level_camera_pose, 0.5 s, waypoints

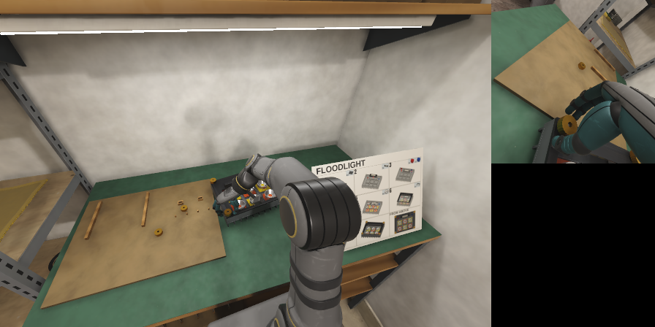R -65 546 416, 0 100 0, -100 0 -10, 34, tips 13 13 104, 18 60 106, 4 60 106. Base. Camera 620, 0 62 79, 100 0 0
R484637354500600500400500490034t500500500i500500500m500500500 B500500500

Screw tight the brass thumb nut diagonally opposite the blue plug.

R484636354500600500400500490001t504541484i498469488m500481493
